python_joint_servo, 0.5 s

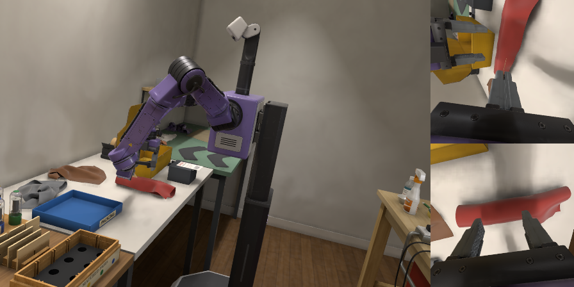R joints 95 -18 74 72 -54 -88 21, 375 195 102, 0 0 -100, -100 -6 0, 65. L joints 157 54 -32 113 44 -63 -46, 370 334 116, 22 -82 -52, -3 53 -85, 2. Torso joints 764. Base. Camera -161 1491 554, 19 -96 -22, -96 -23 17
right.servo_j([1.662, -0.317, 1.283, 1.261, -0.935, -1.541, 0.358])
right.gripper.move(0.065)
left.servo_j([2.733, 0.936, -0.565, 1.978, 0.768, -1.102, -0.805])
left.gripper.move(0.002)
torso.move(0.764)
base.move(0.000, 0.000, 0.000)

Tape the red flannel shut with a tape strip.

right.servo_j([1.576, -0.277, 1.304, 1.276, -1.076, -1.383, 0.295])
left.servo_j([2.733, 0.937, -0.565, 1.977, 0.769, -1.103, -0.804])
left.gripper.move(0.003)
